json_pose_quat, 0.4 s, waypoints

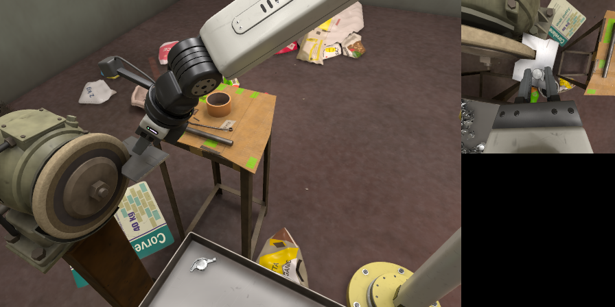R 609 487 286, 55 23 -80, 38 -92 0, 21. Camera 260 683 634, 44 -54 -72, -80 -60 -4
{"arm": {"position": [0.609, 0.487, 0.286], "rotation": [0.061, -0.931, -0.185, -0.310], "gripper": 0.021}}

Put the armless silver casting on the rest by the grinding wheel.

{"arm": {"position": [0.608, 0.492, 0.264], "rotation": [0.061, -0.930, -0.186, -0.311], "gripper": 0.020}}
